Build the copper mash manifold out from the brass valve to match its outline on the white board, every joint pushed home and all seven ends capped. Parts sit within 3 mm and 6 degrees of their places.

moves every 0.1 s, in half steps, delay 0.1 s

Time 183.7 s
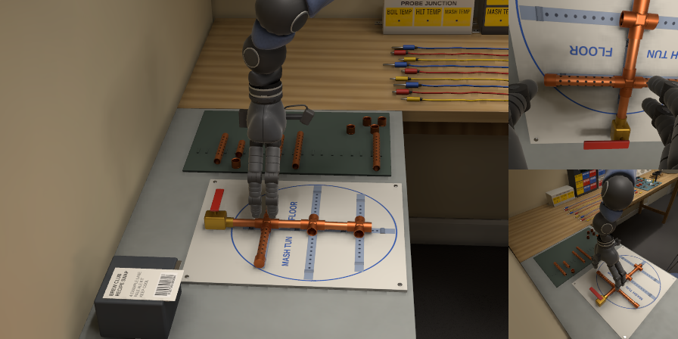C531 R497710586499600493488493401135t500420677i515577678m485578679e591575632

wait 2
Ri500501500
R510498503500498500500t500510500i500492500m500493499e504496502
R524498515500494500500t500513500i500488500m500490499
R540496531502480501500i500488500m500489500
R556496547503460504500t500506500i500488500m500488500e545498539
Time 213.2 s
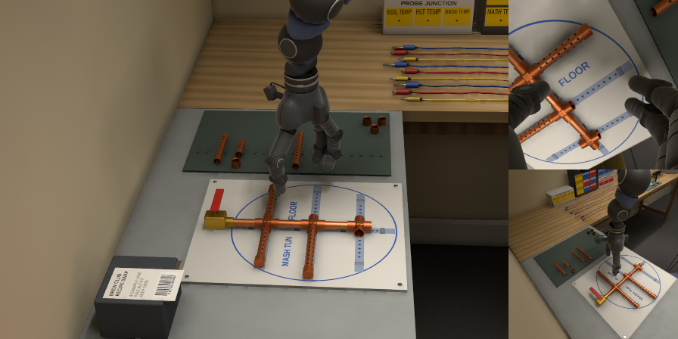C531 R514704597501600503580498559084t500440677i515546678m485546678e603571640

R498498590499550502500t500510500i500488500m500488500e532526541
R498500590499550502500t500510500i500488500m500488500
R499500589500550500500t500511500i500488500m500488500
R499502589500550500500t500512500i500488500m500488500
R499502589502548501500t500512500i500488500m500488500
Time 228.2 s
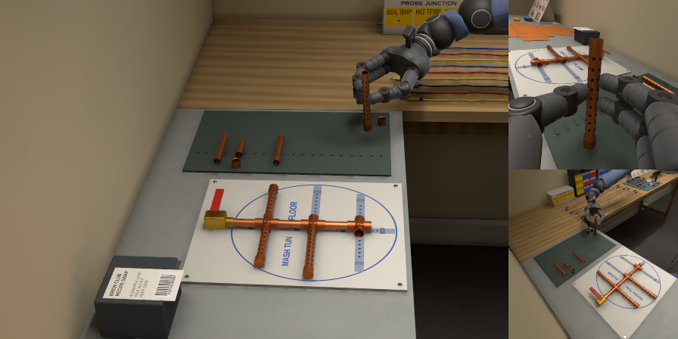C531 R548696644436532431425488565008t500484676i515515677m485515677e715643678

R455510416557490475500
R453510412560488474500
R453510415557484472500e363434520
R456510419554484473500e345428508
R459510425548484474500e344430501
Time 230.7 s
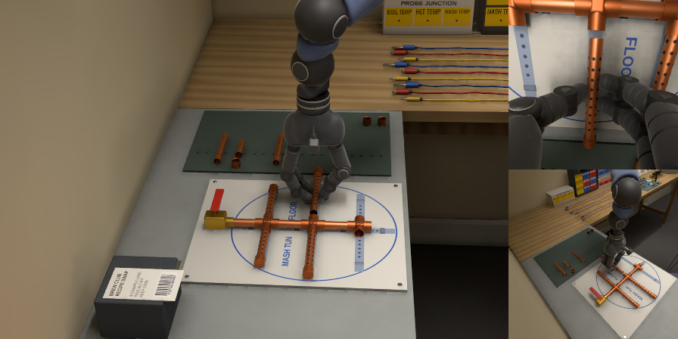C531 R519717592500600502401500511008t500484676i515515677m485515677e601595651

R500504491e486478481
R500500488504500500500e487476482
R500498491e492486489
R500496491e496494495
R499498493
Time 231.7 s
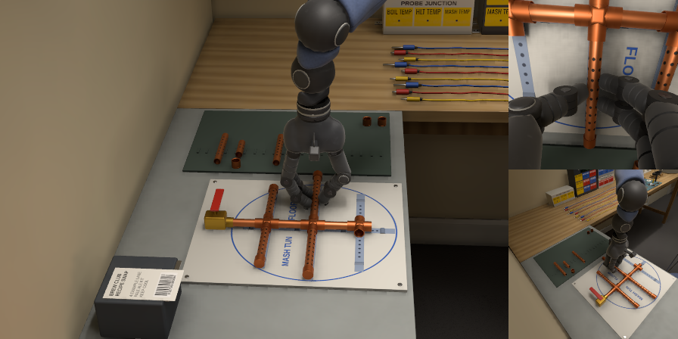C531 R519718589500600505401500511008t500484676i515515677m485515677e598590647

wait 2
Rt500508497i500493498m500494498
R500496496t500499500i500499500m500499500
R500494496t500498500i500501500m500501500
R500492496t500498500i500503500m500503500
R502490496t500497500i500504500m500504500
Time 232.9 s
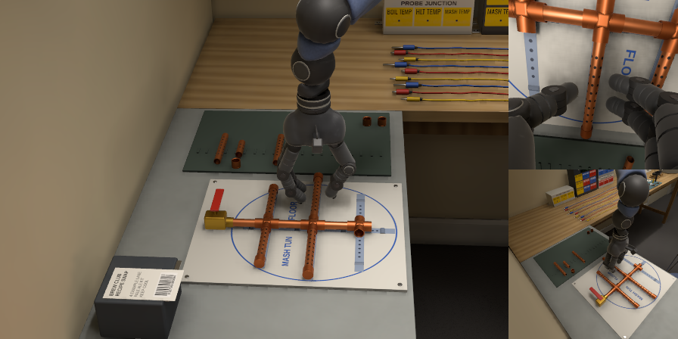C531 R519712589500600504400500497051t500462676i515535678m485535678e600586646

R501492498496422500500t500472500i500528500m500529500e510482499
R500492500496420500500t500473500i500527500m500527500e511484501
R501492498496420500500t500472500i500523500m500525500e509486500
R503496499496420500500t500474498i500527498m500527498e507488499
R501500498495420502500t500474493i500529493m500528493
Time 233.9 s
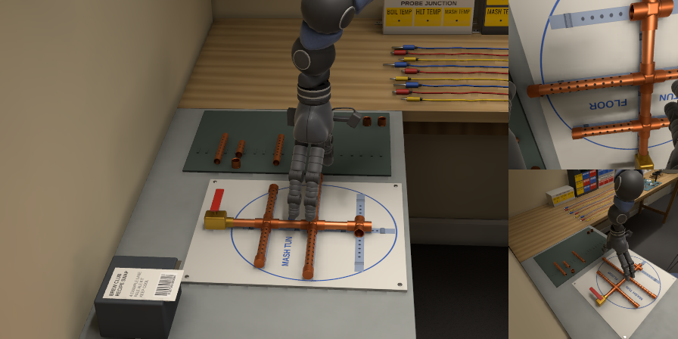C531 R519712589500600495483495402152t500395669i515602671m485602671e604578645

R499500497499488502500t500501500
R499498497500496500500
hold
hold
R501504498500502500500e499504502
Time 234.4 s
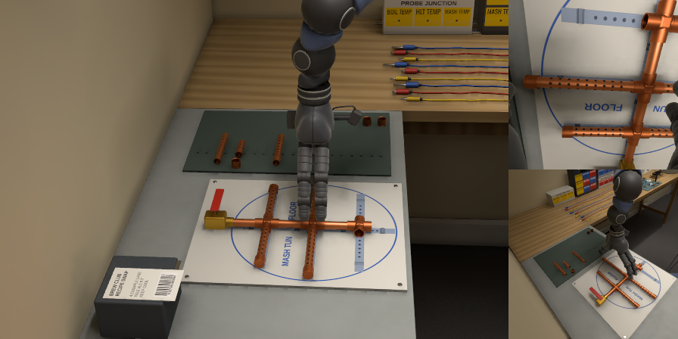C531 R519712589500600495489495401152t500396669i515603671m485602670e604578645

R502512501e498508504
R500522500e494516506
R501526498e492520507
R501522498
R501512498
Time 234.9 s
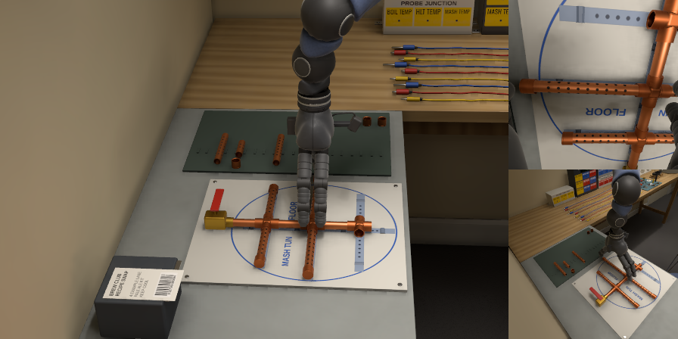C531 R519717589500600495488495401152t500396669i515603671m485602670e602581646

hold
hold
hold
R499496497499502502500t500507505i500491506m500493505
R500494496t500511507i500488507m500490507
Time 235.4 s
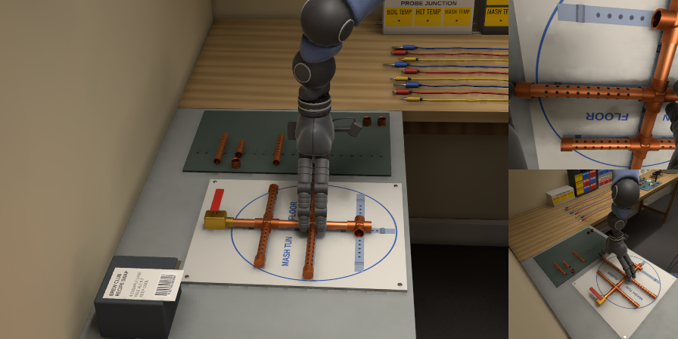C531 R519718589499600495488495401152t500397670i515602672m485601671e602582646

R500494496t500512507i500487507m500489507
R499494493t500499499i500486504m500487504
R500496491t500504501i500497501m500497501
R499496493t500514506i500493503m500493503
R499496493t500528511i500488505m500488505
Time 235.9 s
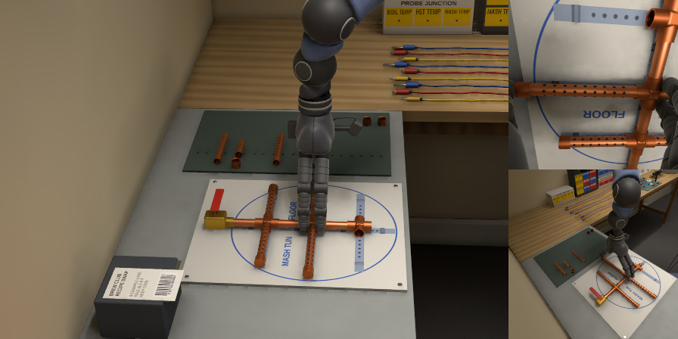C531 R519717589499600494487494401152t500402673i515593676m485593677e603581646

Rt500534511i500479507m500480506
R500498491i500479506m500480506
R499500493t500532508i500474507m500475507
R500502496t500527507i500474507m500475507
Rt500527506i500473506m500474506
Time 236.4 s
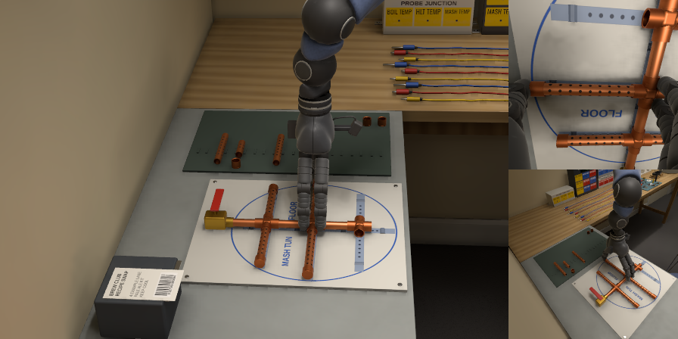C531 R519717587499600494488494401149t500415679i515587679m485587679e602581646

hold
R501504498500500500500t500528505
hold
Rm500475505
Rt500527505
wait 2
Rt500525505i500477505m500478505
R501502498t500511503i500490503m500490503
R501500498t500499500i500501500m500501500
R501496498t500498500i500502500m500502500
R501482498t500497500i500503500m500503500
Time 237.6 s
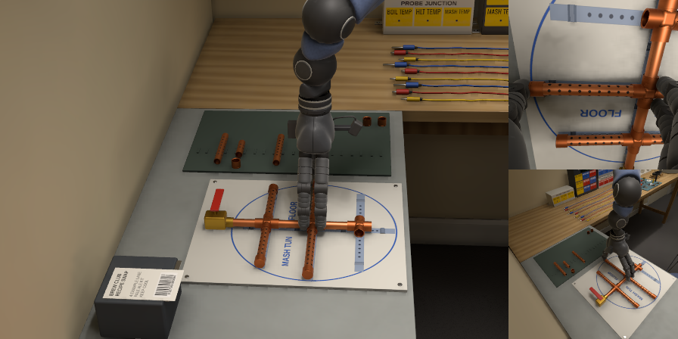C531 R519717588499600494488494401152t500413678i515588679m485588679e603581646

R501468498t500498500i500502500m500502500
R500460496t500497500
R500464496t500497498i500501499m500501499e508480493
R501478498t500497498i500501499m500501499
Rm500502499
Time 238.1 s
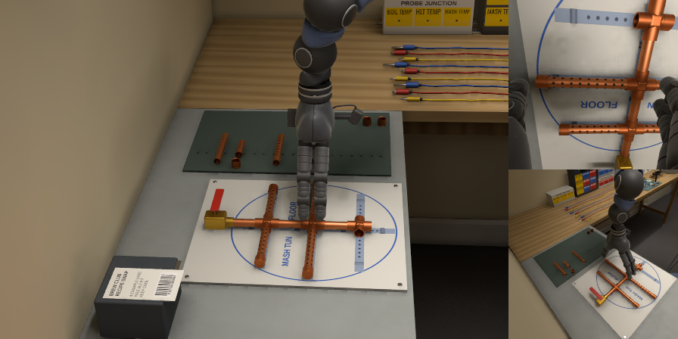C531 R519710587498600494488494401152t500409677i515590678m485590678e605576645

Rt500498499
Ri500501500
hold
hold
R489498512500504500500t500510501i500492501m500491501
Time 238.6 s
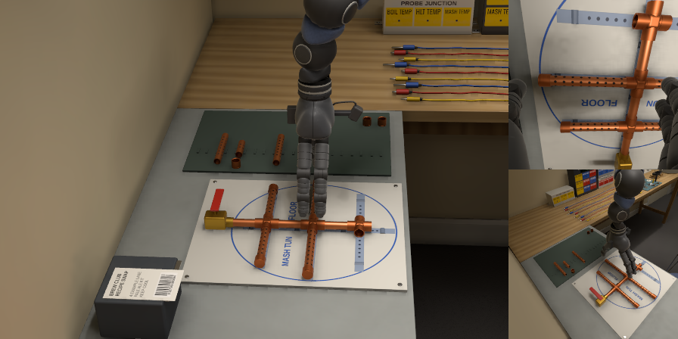C531 R519709588499600494487494401152t500407676i515592678m485592677e605576645

R476498528501512498500t500514501i500486501m500487501
R464498540501524498500t500513500m500487500
R460496544501534498500t500509499i500490499m500489499
R459496546501542498500t500506499i500490499m500489499e487516499
R461498545502544496500t500506500i500489500m500488500
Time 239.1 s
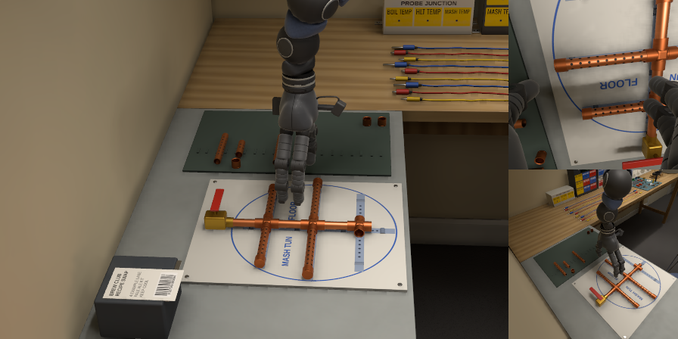C531 R509709599499600494461494408124t500425676i515572678m485571678e603580646

R460498544504542497500t500506500i500488500m500487500
R460498544504542497500t500507500i500488500m500487500
R459496546503544499500t500507500i500488500m500488500
R459496546503544499500t500508500i500488500m500487500
R461498547503542499500t500508500i500488500m500487500e479520493
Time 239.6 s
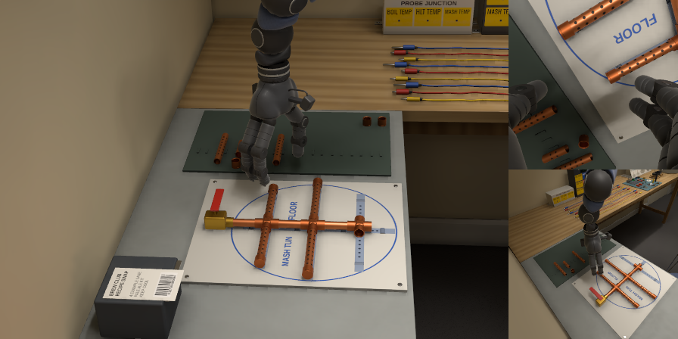C531 R498709612500600496428497430095t500436677i515554678m485552678e599585645

R461498545503542499500t500509500i500488500m500488500
R461496545503544499500t500510500i500488500m500488500
R460496544503542499500t500510500i500488500m500488500
R459498546503542499500t500510500i500488500m500488500
R459498546503542499500t500512500i500488500m500488500
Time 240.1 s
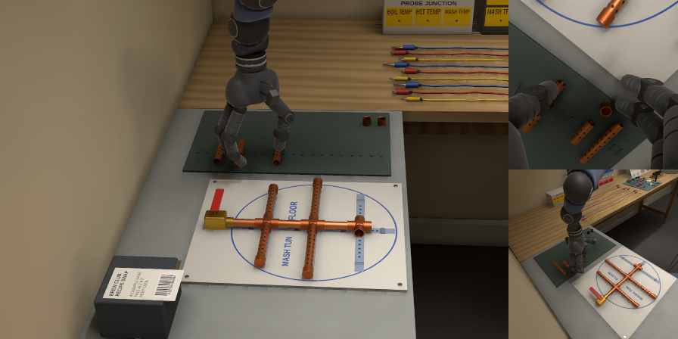C531 R488709624500600497407499463062t500450677i515537678m485534678e593590643

R461498545504544500500t500512500i500488500m500488500e468520483
R460496544504544500500t500512500i500488500m500488500
R460494544504544500500t500512500i500489500m500495500
R461498545503542499500t500512500i500495500m500495500
R462498543503536499500t500512500i500495500m500497500
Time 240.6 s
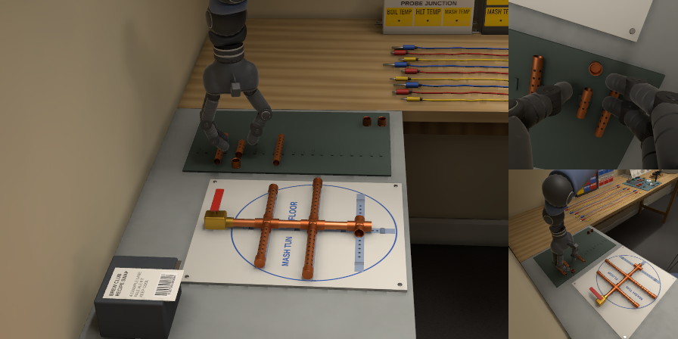C531 R478709635500600499400500497033t500467677i515522678m485523678e586596638

R466496541503528499500t500512500
R474496531504518502500t500505498i500493498m500494498
R482498520t500502500i500499500m500499500
R491496509502502501500t500505499i500497499m500497499
Rt500512497i500493498m500493498
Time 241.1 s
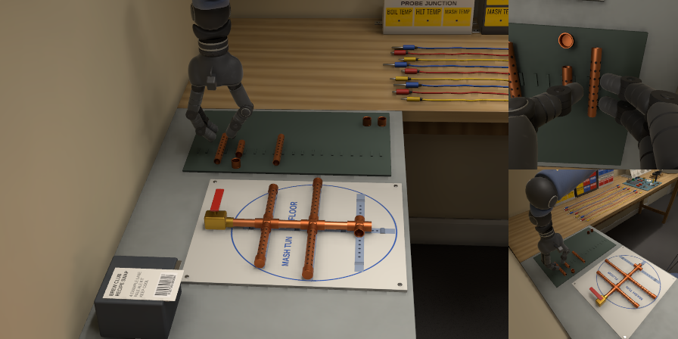C531 R472709643500600500401500512016t500479676i515517677m485518677e580600635

Rt500499500i500501500m500501500
Rt500497501i500504501m500503501
R501498498m500505502
R501508498t500499501i500503501
R501520498
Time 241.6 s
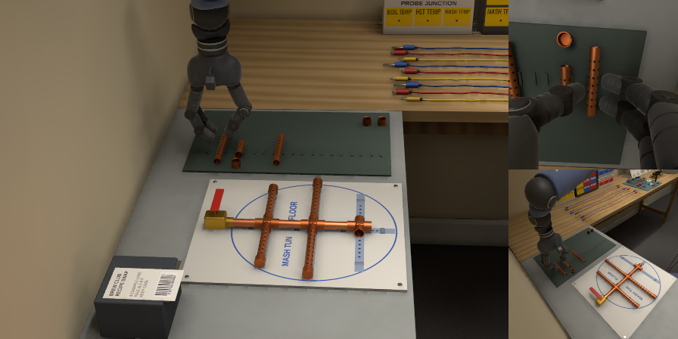C531 R472710643500600500401500512018t500479676i515519678m485519678e580600634

R501530498502502501500
R501534498e491524500
R502528496
R502516496
hold
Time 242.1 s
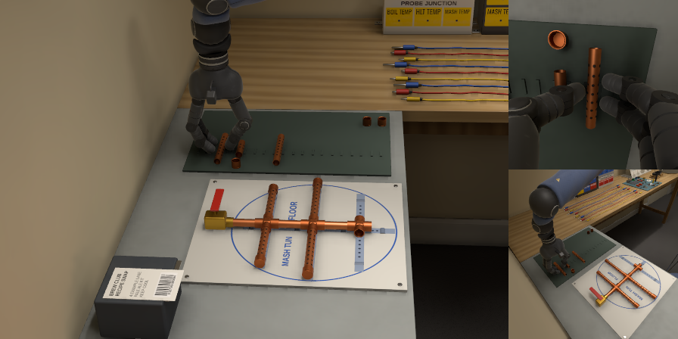C531 R472717643500600500401500513018t500479676i515520678m485519678e579604635

hold
hold
Rt500504500i500495500m500495500
hold
Rt500504500i500495500m500495500
Rt500504500i500495500m500495500
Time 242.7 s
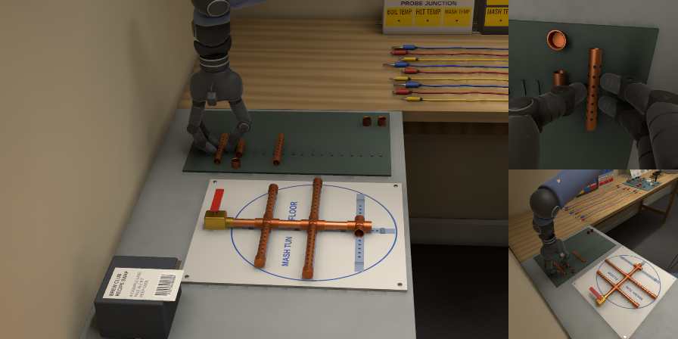C531 R472717643500600500401500513011t500482676i515515678m485515678e580604636

Rt500499500i500495500m500495500
Rt500501499i500499499m500499499
Rt500501499
hold
R499498493
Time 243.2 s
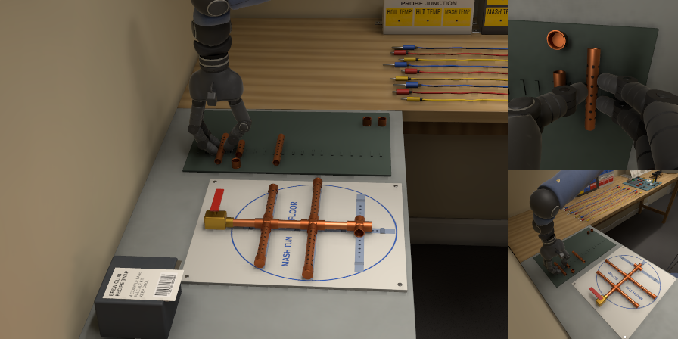C531 R472717643500600500401500513010t500482676i515514678m485514678e580604636

R499498486500502500500
R496498470500506500500
R494498453500508500500
R491498442500508500500
R488496443500506500500
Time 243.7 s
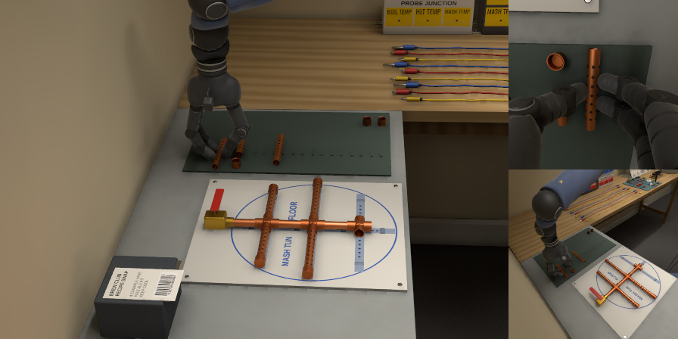C531 R470717635500600500402499518010t500482676i515514678m485515678e578605634

R490498449500504500500
R494498458e483502481
R494498469500496500500m500499500
R491498484500484500500
R487498495500468500500
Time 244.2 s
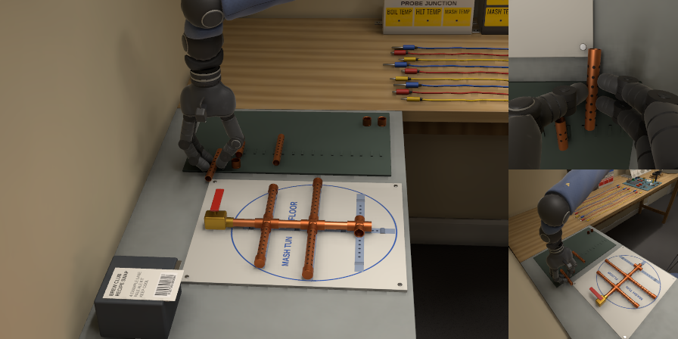C531 R468718626500600500401500515009t500482676i515514678m485514678e575604631

R484498500500452500500
R484498500500440500500
R484498500500434500500e481488469
R487496499500430500500
R491498500500430500500
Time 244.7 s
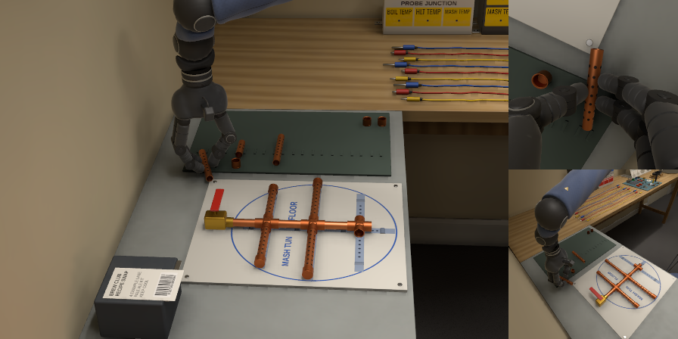C531 R463718626500600500410500457009t500482676i515515678m485514678e571600624

R494498499502430501500e491504488
R496496500501430503500
R498498499500430500500i500498500e493516496
R497498496500430500500
R496500495500432500500i500499500e489516491
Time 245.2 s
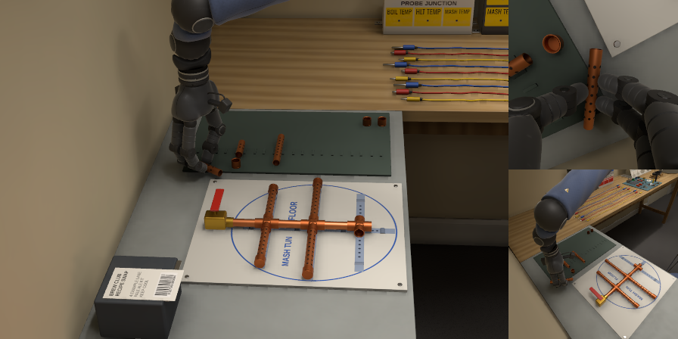C531 R462717627500600500453500412009t500483676i515515678m485514678e570600622

R496496495500434500500
R496500495500446500500
R497498494502462501500e490512492
R498498495502478501500
hold
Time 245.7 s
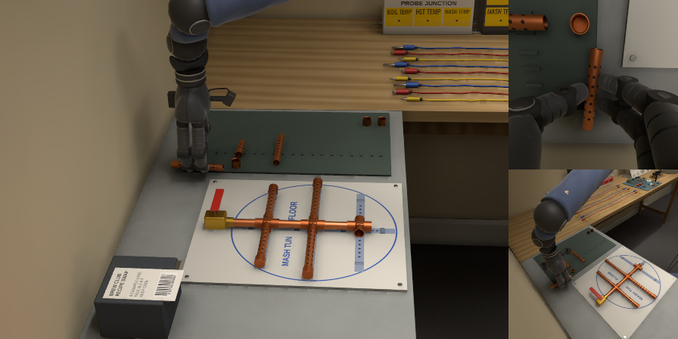C531 R461718626500600500487500401009t500483676i515515678m485514678e569600621

R501498498500498500500
hold
hold
R500498496507504499500i500499500
R501500494515506497500t500501500i500499500
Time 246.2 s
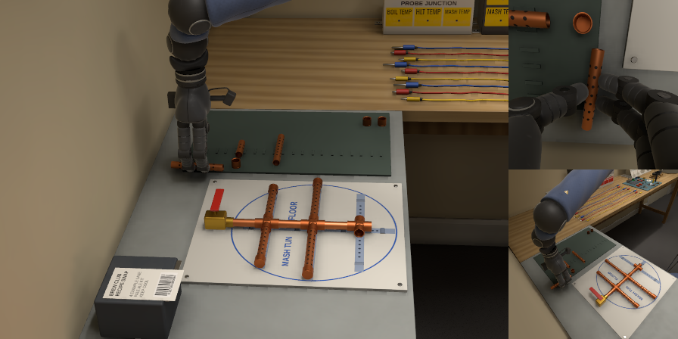C531 R461718626500600503487503401009t500483676i515515678m485514678e569599621

R499502493523508496500t500498500i500502500m500502500
R499502493525508496500t500497500i500503500m500503500
R501502494521508495500
R502502496515506497500
R501502498i500502500m500503500
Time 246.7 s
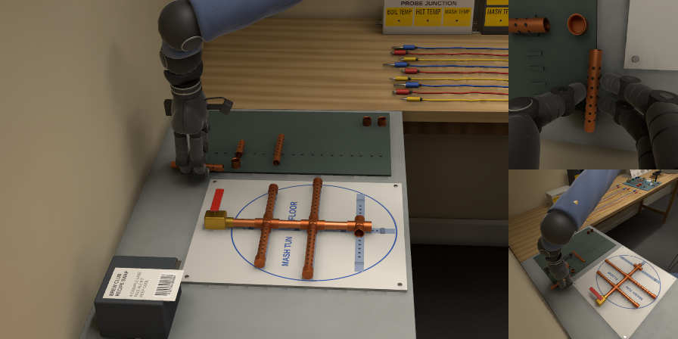C531 R461719626504598518481519404015t500480676i515518678m485517678e564598612

R502502496
Rm500502500
hold
Ri500503501
Rm500502501
Rt500503501i500498501m500498501
Rt500504501i500497501m500497501
Rt500504500i500496500m500496500
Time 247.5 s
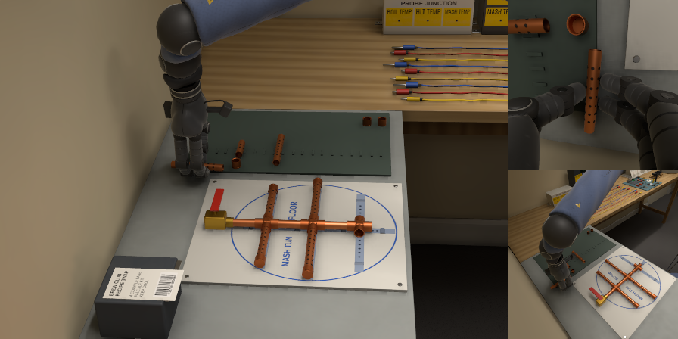C531 R461719625504598519481520404013t500481677i515517678m485517678e563599611

R501502498t500499500i500501500m500495500
Rt500507497i500495498m500496498
Rt500515494i500491496m500491496
Rt500521491i500486495m500488495
Rt500519492
